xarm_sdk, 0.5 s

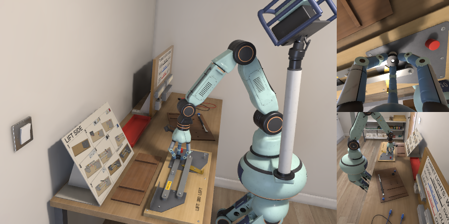R 377 152 52, 3 1 -100, -78 -62 -4, 26, tips 0 -21 146, 18 10 146, -18 10 146. Base. Camera 247 1396 784, 15 -91 -38, -98 -20 9
arm.set_servo_cartesian([377.0, 151.9, 52.2, -177.9, -0.5, -51.7])
arm.set_gripper_position(155)
arm.move_thumb(0.0, -21.4, 146.5)
arm.move_index(18.3, 10.4, 146.1)
arm.move_middle(-17.8, 10.1, 146.5)
base.move(0.0, 0.0, 0.0)

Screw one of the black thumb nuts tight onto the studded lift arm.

arm.set_servo_cartesian([377.1, 151.5, 52.8, -178.2, -0.3, 4.6])
arm.set_gripper_position(232)
arm.move_thumb(0.0, -26.9, 146.4)
arm.move_index(25.3, 14.0, 146.0)
arm.move_middle(-23.3, 13.9, 146.3)
base.move(-0.1, 0.0, 0.0)
